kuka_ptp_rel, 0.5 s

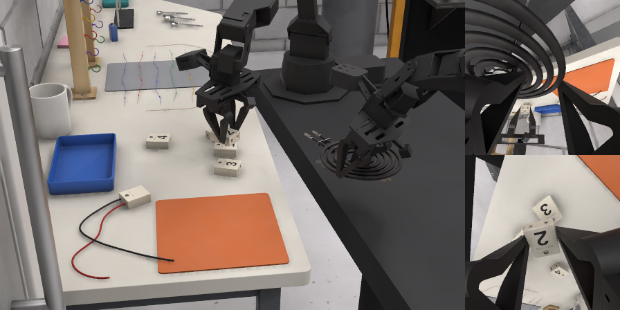R joints 54 23 84 -5 73 104, 346 -111 71, 7 -5 -100, 75 66 2, 34. L joints 80 -1 119 -29 43 47, 192 92 93, 39 -30 -87, 76 64 12, 42. Camera 586 959 639, -20 -85 -49, -97 23 0

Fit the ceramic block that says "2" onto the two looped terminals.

R: PTP_REL {A1 12.61, A2 -8.15, A3 10.28, A4 2.48, A5 0.31, A6 32.40}
R: GRIP(24.4)
L: GRIP(31.5)
